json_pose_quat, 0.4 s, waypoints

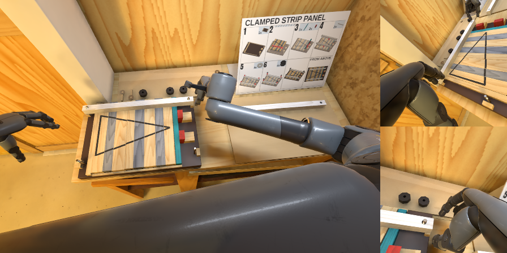R 523 -132 90, 5 31 -95, 92 -39 -8, 23, tips 17 19 124, 26 74 125, 6 43 75, -13 40 67. L 400 379 191, 1 0 -100, -78 62 -1, 96, tips 17 13 122, 29 -106 123, 6 -107 125, -18 -107 121. Base. Head -12 63. Camera 112 -12 678, 44 -9 -89, -21 -98 0
{"right": {"position": [0.523, -0.132, 0.090], "rotation": [0.116, -0.826, -0.541, -0.106], "gripper": 0.023, "thumb": [0.017, 0.019, 0.124], "index": [0.026, 0.074, 0.125], "middle": [0.006, 0.043, 0.075], "ring": [-0.013, 0.040, 0.067]}, "left": {"position": [0.400, 0.379, 0.191], "rotation": [0.004, -0.436, 0.900, -0.003], "gripper": 0.096, "thumb": [0.017, 0.013, 0.122], "index": [0.029, -0.106, 0.123], "middle": [0.006, -0.107, 0.125], "ring": [-0.018, -0.107, 0.121]}, "base": [0.000, 0.000, 0.000], "head": [-0.209, 1.102]}

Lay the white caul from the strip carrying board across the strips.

{"right": {"position": [0.501, -0.285, 0.086], "rotation": [0.116, -0.829, -0.537, -0.107], "middle": [0.006, 0.044, 0.074]}, "left": {"position": [0.400, 0.378, 0.191], "rotation": [0.005, -0.436, 0.900, -0.002]}, "head": [-0.211, 1.099]}
